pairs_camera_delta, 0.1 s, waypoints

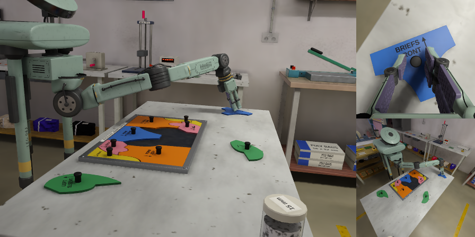R 284 -66 1612, 36 85 40, 38 26 -89, 32. Base. Camera 387, 4 -96 -26

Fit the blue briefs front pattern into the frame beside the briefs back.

position x=+0 y=+0 z=+0 rotation rx=-0.1 ry=-0.5 rz=+0.0 grip=-17 | base forward=+0 left=+0 turn_left=+0.0
